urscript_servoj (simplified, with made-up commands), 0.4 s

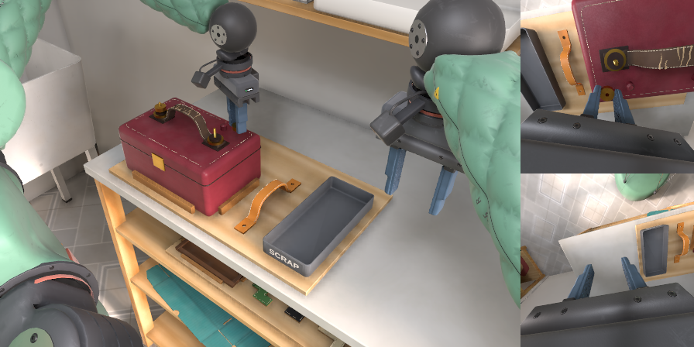R joints 123 73 -86 125 -60 113 -130, 503 -381 312, 0 0 -100, -16 99 0, 50. L joints 128 38 -111 124 117 -77 66, 575 74 169, 0 0 -100, 20 98 0, 23. Torso joints 474. Camera 61 -595 708, 51 59 -63, 75 -66 -1
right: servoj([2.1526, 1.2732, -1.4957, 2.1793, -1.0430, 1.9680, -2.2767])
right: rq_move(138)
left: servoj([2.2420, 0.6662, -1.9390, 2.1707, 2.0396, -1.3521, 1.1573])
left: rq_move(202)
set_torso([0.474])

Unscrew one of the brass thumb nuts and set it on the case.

right: servoj([2.1517, 1.2744, -1.4963, 2.1808, -1.0442, 1.9670, -2.2769])
left: servoj([2.2225, 0.6653, -1.9512, 2.1846, 2.0107, -1.3301, 1.1740])
left: rq_move(255)
